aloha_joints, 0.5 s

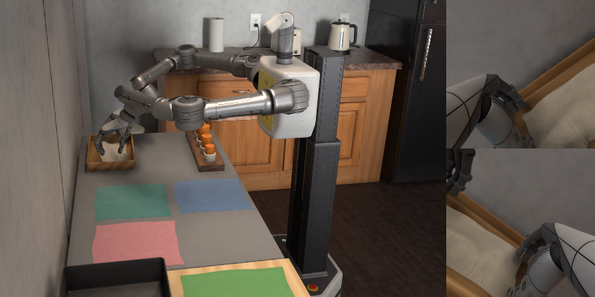R joints 73 64 -77 98 -138 51 -109, 719 -245 48, 23 0 -97, 97 0 23, 55, tips 12 13 135, 25 84 136, 6 84 136, -11 84 131. L joints 83 26 -71 69 -129 70 -115, 744 -40 66, 3 0 -100, -100 0 -3, 50, tips 13 -18 134, 24 -83 135, 6 -84 135, -11 -84 131. Torso joints 635. Base. Camera 728 1896 853, -21 -90 -38, -98 21 3
[1.445, 0.449, -1.237, 1.206, -2.252, 1.229, -2.006, 0.48, 0.013, -0.018, 0.134, 0.024, -0.083, 0.135, 0.006, -0.084, 0.135, -0.011, -0.084, 0.131, 1.269, 1.116, -1.352, 1.709, -2.416, 0.891, -1.909, 0.53, 0.012, 0.013, 0.135, 0.025, 0.084, 0.136, 0.006, 0.084, 0.136, -0.011, 0.084, 0.131, 0.635, 0.000, 0.000, 0.000]

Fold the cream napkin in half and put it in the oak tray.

[1.448, 0.451, -1.234, 1.207, -2.249, 1.233, -2.008, 0.48, 0.013, -0.017, 0.134, 0.024, -0.083, 0.135, 0.006, -0.083, 0.136, -0.011, -0.084, 0.131, 1.354, 1.078, -1.410, 1.560, -2.191, 0.863, -2.077, 0.48, 0.013, 0.017, 0.135, 0.025, 0.085, 0.135, 0.006, 0.084, 0.135, -0.011, 0.084, 0.131, 0.632, 0.000, 0.000, 0.000]
